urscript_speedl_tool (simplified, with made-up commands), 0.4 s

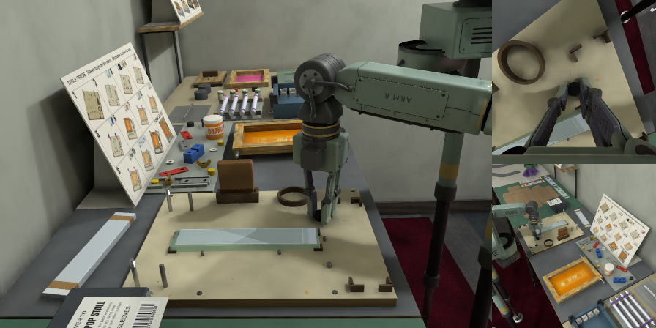R 110 413 674, 0 100 0, 83 0 -56, 20. Base. Camera 454, -3 42 91, 100 7 0

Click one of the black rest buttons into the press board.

speedl(in_tool([-0.001, 0.001, 0.000, -0.01, 0.00, 0.00]), a=5)
rq_move(183)
set_base([0.000, 0.000, 0.000])
